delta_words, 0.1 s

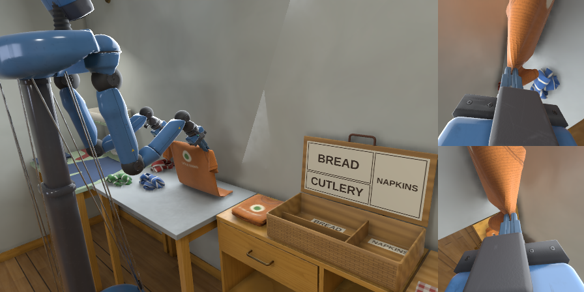R -100 440 1549, 41 82 40, 59 -58 57, 3. L -323 441 1778, 41 82 40, -59 58 -57, 3. Base. Camera 1547, -2 27 96, 100 7 0

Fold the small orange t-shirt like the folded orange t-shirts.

R left 17 down 22 near 17 close 2 L left 18 down 21 near 16 tipaway 0 close 2 B500500500
